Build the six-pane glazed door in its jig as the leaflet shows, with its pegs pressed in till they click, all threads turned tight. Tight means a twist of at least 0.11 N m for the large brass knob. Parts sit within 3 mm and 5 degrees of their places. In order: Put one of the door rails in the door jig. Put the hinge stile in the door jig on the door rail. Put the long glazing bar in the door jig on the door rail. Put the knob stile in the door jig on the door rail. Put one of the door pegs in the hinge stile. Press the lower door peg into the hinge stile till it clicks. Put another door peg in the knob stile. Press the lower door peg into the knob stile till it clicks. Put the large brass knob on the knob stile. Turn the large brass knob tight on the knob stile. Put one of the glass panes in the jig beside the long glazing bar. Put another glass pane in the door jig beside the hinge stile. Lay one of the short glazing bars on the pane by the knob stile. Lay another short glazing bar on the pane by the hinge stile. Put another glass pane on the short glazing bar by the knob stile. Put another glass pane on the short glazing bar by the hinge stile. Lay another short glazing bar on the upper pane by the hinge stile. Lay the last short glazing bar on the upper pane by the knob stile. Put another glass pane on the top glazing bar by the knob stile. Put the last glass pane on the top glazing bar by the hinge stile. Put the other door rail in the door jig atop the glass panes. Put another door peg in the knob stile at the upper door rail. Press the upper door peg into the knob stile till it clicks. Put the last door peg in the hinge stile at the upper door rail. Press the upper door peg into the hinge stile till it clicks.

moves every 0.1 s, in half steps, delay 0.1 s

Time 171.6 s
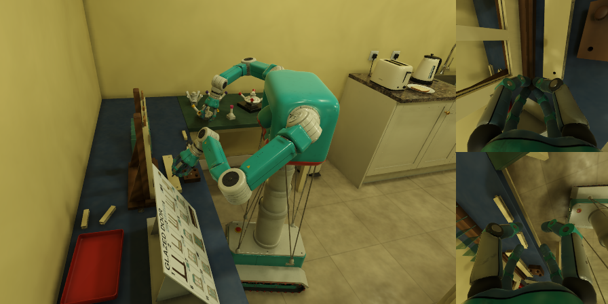C533 R485674602471595486564508424044t500471623i529500623m500528623r471500623e544615667 L460681477434574488533543584008t500511624i512500623m500489623r489500623e521645416

L488520468490496534500
L490524468490496534500
L490524470488496534500e522520492
L490526474488496536500e520520498
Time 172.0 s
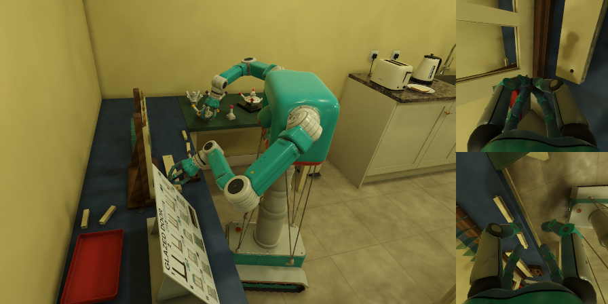C533 R485674602471595486564508424044t500471623i529500623m500528623r471500623e544615667 L456686470418554481518556581008t500511624i512500623m500489623r489500623e527650414

L490526478488498534500
L492524480486498534500m501509496
L490520482486496532500
L490514488490496526500
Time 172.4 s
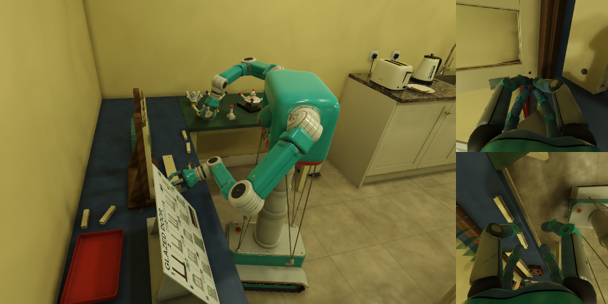C533 R485674602471595486564508424044t500471623i529500623m500528623r471500623e544615667 L454691465408530474501566575009t500511624i512500623m500488623r489500623e531655415

L492506494492498520500
L494502496494500514500
hold
hold
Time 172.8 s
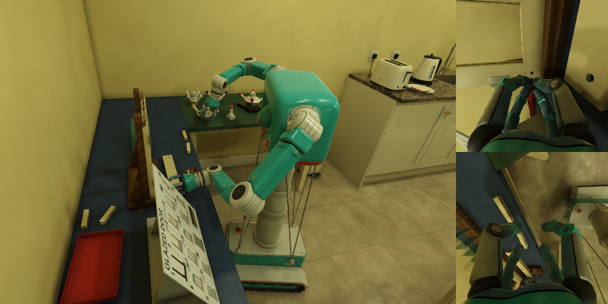C533 R485674602471595486564508424044t500471623i529500623m500528623r471500623e544615667 L452692464406519472493569572009t500511624i512500623m500488623r489500623e531658417

hold
L500498500
hold
hold
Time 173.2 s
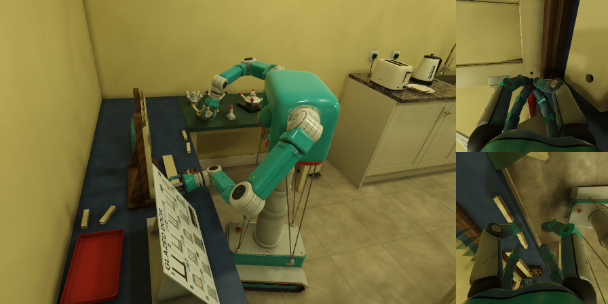C533 R485674602471595486564508424044t500471623i529500623m500528623r471500623e544615667 L452692464406519472493569572009t500511624i512500623m500488623r489500623e531658417

hold
L494500498
L486504496
L482504496e490496506
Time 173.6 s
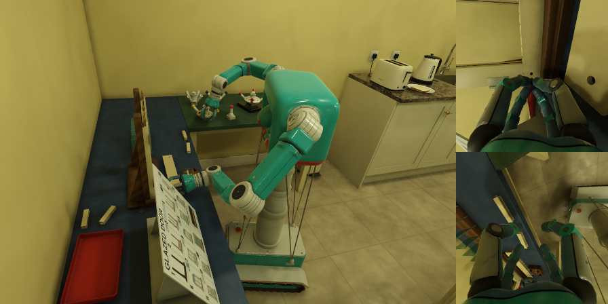C533 R485674602471595486564508424044t500471623i529500623m500528623r471500623e544615667 L450693464406519472493569572009t500511624i512500623m500488623r489500623e531658418

L484500496t500492496i490501495m501509495r509501495e488494504
Lm501509495r509501495
L498496498i490501495m501509496
Li490501495m501509496r509501495
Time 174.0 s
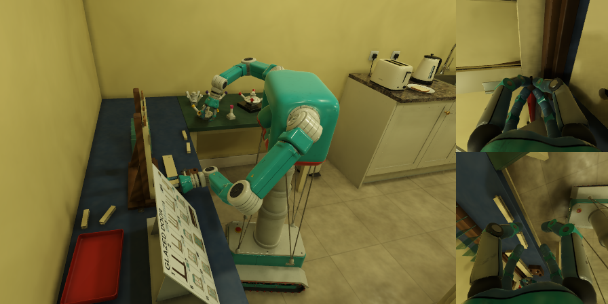C533 R485674602471595486564508424044t500471623i529500623m500528623r471500623e544615667 L448694463406519472493569572008t500511624i512500623m500488623r489500623e529657418

Li490501495m501509496
Li490501495m501509496
Li490501495m501509496
Li490501495m501509496
